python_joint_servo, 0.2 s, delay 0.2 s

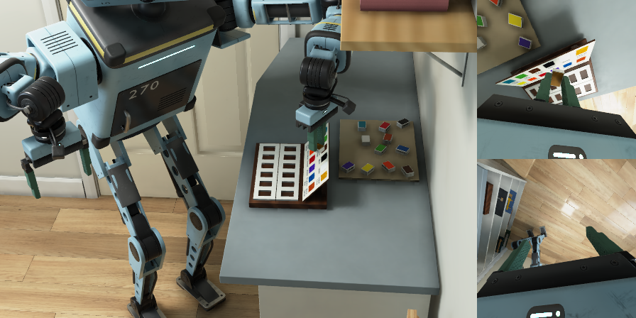R joints 15 118 25 107 118 -90 27, 420 -426 277, 0 0 -100, 0 -100 0, 110. L joints 130 39 -101 98 98 -86 69, 530 200 138, 0 1 -100, 20 -98 -1, 21. Torso joints 385. Base. Camera 1687 -822 1286, -66 44 -61, 59 81 -5
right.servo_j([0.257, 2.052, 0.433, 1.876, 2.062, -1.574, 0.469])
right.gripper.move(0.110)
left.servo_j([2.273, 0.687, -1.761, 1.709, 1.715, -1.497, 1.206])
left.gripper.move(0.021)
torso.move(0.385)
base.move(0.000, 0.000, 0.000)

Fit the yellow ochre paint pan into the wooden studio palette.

right.servo_j([0.259, 2.051, 0.433, 1.876, 2.063, -1.575, 0.468])
left.servo_j([2.205, 0.556, -1.775, 1.670, 1.673, -1.433, 1.595])
left.gripper.move(0.015)
